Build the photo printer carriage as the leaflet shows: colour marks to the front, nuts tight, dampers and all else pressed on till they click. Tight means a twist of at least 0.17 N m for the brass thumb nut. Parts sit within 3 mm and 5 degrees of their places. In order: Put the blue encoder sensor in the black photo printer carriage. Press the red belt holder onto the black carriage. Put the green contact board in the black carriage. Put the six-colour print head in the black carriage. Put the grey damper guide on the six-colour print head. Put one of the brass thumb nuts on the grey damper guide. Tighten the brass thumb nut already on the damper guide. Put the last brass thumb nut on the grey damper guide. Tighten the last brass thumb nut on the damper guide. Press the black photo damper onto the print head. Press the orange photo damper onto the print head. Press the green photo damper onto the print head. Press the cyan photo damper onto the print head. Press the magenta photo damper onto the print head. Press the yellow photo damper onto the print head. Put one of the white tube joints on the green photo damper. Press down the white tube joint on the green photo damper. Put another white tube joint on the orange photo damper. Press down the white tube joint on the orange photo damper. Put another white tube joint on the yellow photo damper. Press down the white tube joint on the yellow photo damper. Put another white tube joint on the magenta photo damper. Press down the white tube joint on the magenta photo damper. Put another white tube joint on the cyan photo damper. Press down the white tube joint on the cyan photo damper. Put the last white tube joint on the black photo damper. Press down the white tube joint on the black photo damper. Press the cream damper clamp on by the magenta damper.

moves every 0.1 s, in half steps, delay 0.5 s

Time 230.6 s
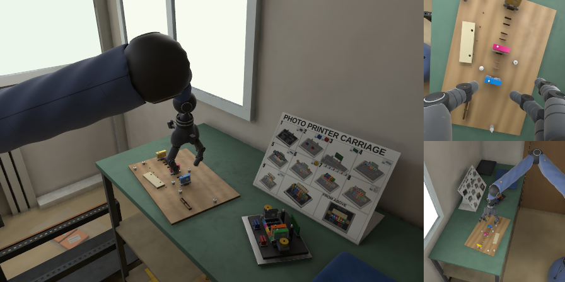C528 R473658503494599514573495568086t500458677i515590678m485542678e474535388

hold
R498496496
R498496494
hold
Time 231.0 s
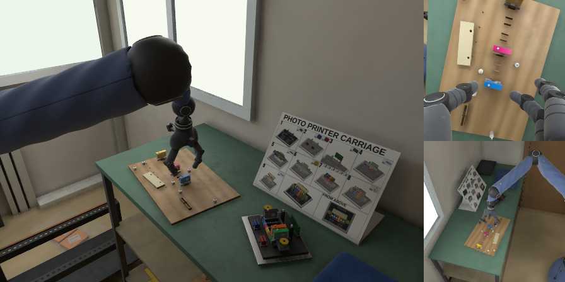C528 R472660504494599514573495568086t500458677i515590678m485542678e474536389

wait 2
R498516500
R498532500498500500500
R500534500
R500524500
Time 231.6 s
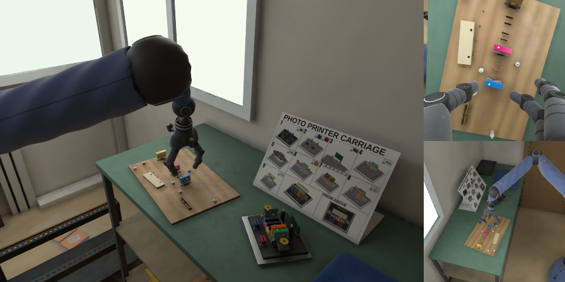C528 R472660503494599514573495568086t500458677i515590678m485542678e474536389

R498512498
hold
hold
hold
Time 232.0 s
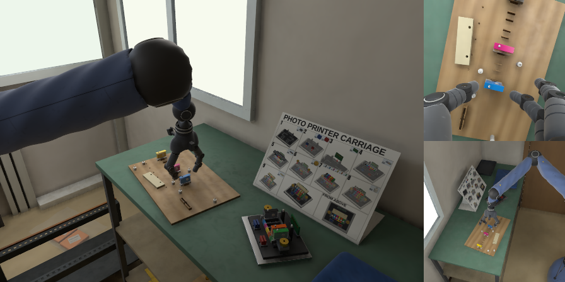C528 R472665504494599513573495568086t500458677i515590678m485542678e474538390

Rt500512500m500489500
Rm500491501
Rm500491501
Rm500490500
